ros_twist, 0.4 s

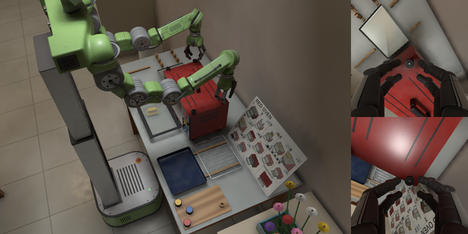R 619 -207 286, 0 0 -100, 86 51 0, 34, tips 18 -25 146, 18 25 147, -18 24 146, -18 -25 147. L 615 153 288, -1 -1 -100, 77 -64 0, 35, tips 18 25 146, 18 -26 147, -18 -25 147, -18 25 147. Base. Camera 30 -1133 1442, 21 60 -77, 93 -37 -5

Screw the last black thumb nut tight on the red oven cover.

right_twist: {linear: {x: 0.022, y: 0.013, z: 0.021}, angular: {x: 0.00, y: 0.01, z: 2.13}}
right_gripper: {position: 0.034}
right_thumb: {thumb_x: 0.000, thumb_y: 0.000, thumb_z: 0.000}
right_index: {index_x: 0.000, index_y: 0.000, index_z: 0.000}
right_middle: {middle_x: 0.000, middle_y: 0.000, middle_z: 0.000}
right_ring: {ring_x: 0.000, ring_y: 0.000, ring_z: 0.000}
left_twist: {linear: {x: 0.019, y: -0.015, z: 0.020}, angular: {x: 0.00, y: 0.00, z: 2.14}}
left_gripper: {position: 0.035}
left_thumb: {thumb_x: 0.000, thumb_y: 0.000, thumb_z: 0.000}
left_index: {index_x: 0.000, index_y: 0.000, index_z: 0.000}
left_middle: {middle_x: 0.000, middle_y: 0.000, middle_z: 0.000}
left_ring: {ring_x: 0.000, ring_y: 0.000, ring_z: 0.000}
cmd_vel: {linear: {x: 0.000, y: 0.000}, angular: {z: 0.000}}
